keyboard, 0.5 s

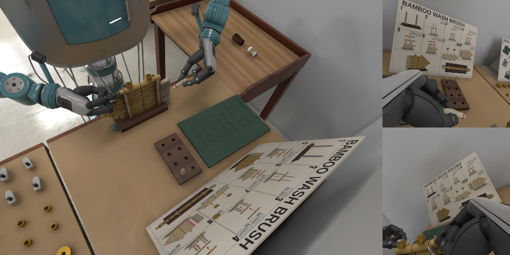R -163 452 383, 83 24 51, 54 -10 -83, 0, tips 21 44 80, 17 47 124, 6 43 75. L 20 457 463, -73 52 -45, -58 -12 81, 0, tips 15 -37 124, 16 -59 125, 7 -45 63. Base. Camera 586, 7 84 54, 100 -9 0

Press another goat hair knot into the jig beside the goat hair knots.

R> index 0 1 1 L> a15 f4 w32 k6 q3 j13
